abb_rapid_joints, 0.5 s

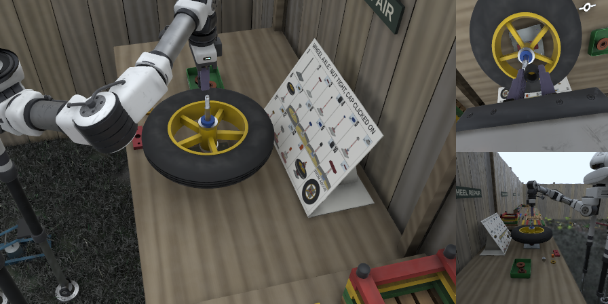R joints 49 107 -75 102 -70 100 -126, 707 42 1088, 0 1 -100, -5 100 1, 25. Torso joints 639. Base. Camera 578 -919 1823, 14 69 -71, 98 -19 1
MoveAbsJ [49.5,107.0,-74.8,102.5,-69.6,100.0,-125.5], vmax, fine, tool0;
g_MoveTo 24.8;
Set_torso [639.1];
Set_base [0.0,0.0,0.0];

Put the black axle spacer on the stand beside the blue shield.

MoveAbsJ [51.2,106.0,-75.4,102.3,-71.0,99.9,-127.7], vmax, fine, tool0;
g_MoveTo 0.4;
Set_base [-0.1,0.1,0.0];
